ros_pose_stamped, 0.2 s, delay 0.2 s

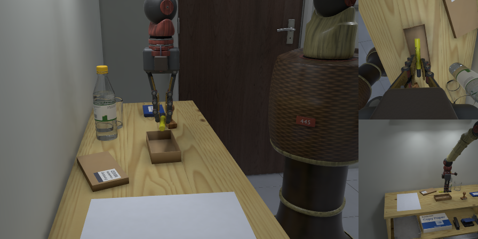R 592 -271 95, 0 0 -100, 61 -79 0, 14. Camera 1273 296 371, -76 -57 -31, -60 80 0
pose: {position: {x: 0.5916, y: -0.2708, z: 0.0954}, orientation: {x: -0.947, y: -0.322, z: -0.001, w: 0.001}}
gripper: {position: 0.0143}

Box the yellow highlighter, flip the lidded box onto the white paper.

pose: {position: {x: 0.6034, y: -0.2688, z: 0.0959}, orientation: {x: -0.918, y: -0.397, z: 0.001, w: 0.000}}
gripper: {position: 0.0097}
